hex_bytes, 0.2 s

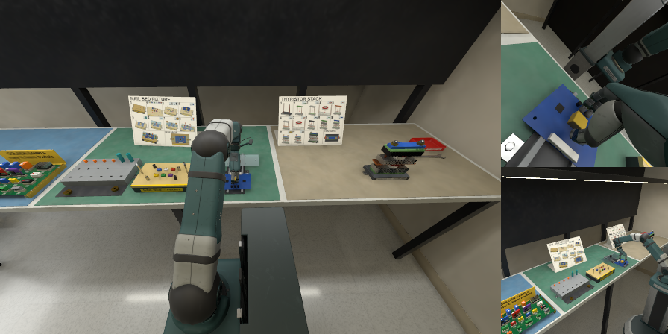R -76 606 572, -9 100 -1, 4 0 -100, 36, tips 15 21 124, 22 72 125, 4 73 125. Base. Head -92 43. Camera 648, 0 68 73, 100 0 0

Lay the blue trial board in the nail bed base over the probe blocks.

7F980884D8008008009F1800800800800800800800800800800800800800800
